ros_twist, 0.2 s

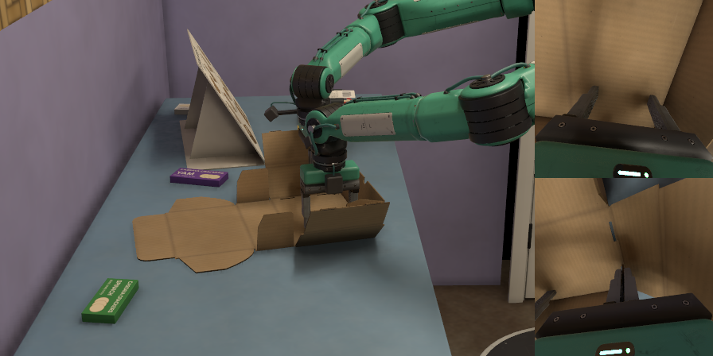R 652 -131 51, -1 1 -100, 0 -100 -1, 3. L 658 45 15, 0 -1 -100, -100 -1 0, 82. Base. Camera 1005 1595 727, -13 -92 -36, -99 16 -4

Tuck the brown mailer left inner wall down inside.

right_twist: {linear: {x: 0.013, y: 0.000, z: -0.021}, angular: {x: 0.00, y: 0.00, z: 0.00}}
right_gripper: {position: 0.017}
left_twist: {linear: {x: 0.000, y: 0.000, z: 0.000}, angular: {x: 0.00, y: 0.00, z: 0.00}}
left_gripper: {position: 0.083}
cmd_vel: {linear: {x: 0.000, y: 0.000}, angular: {z: 0.00}}
